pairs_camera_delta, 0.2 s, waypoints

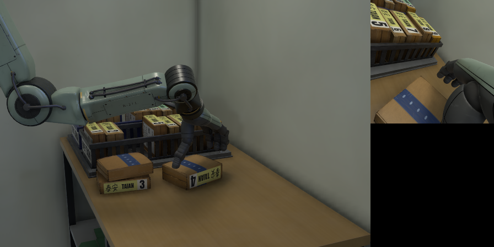R 27 88 1341, -8 93 35, 57 -24 78, 115, tips 20 -31 137, 27 144 137, 5 143 138, -17 144 134. Base. Camera 521, -1 -96 -27

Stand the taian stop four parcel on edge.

position x=+1 y=+1 z=-2 rotation rx=+2.6 ry=+9.7 rz=+5.9 thumb thumb_x=+0 thumb_y=-1 thumb_z=-1 index index_x=+0 index_y=+0 index_z=+0 middle middle_x=+0 middle_y=+0 middle_z=+0 ring ring_x=+0 ring_y=+0 ring_z=+0 | base forward=+0 left=+0 turn_left=+0.0
